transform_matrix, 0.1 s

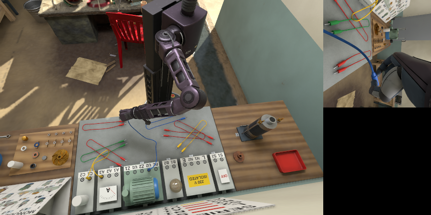R 77 -480 166, -63 17 -75, -26 -97 0, 3, tips 14 25 93, 16 45 92, 6 37 53, -9 35 47, -18 35 43. Base. Camera 488 -614 1026, -31 34 -89, 69 72 3
matrix: 0.729 -0.257 -0.634 0.077 -0.192 -0.966 0.172 -0.480 -0.657 -0.004 -0.754 0.166; gripper: 0.003; thumb: 0.014 0.025 0.093; index: 0.016 0.045 0.092; middle: 0.006 0.037 0.053; ring: -0.009 0.035 0.047; little: -0.018 0.035 0.043
base: 0.000 0.000 0.000

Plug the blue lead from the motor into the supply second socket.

matrix: 0.729 -0.258 -0.634 0.077 -0.192 -0.966 0.172 -0.479 -0.657 -0.004 -0.754 0.166; gripper: 0.000; thumb: 0.017 0.049 0.074; index: 0.022 0.021 0.068; ring: -0.009 0.036 0.047; little: -0.018 0.036 0.042
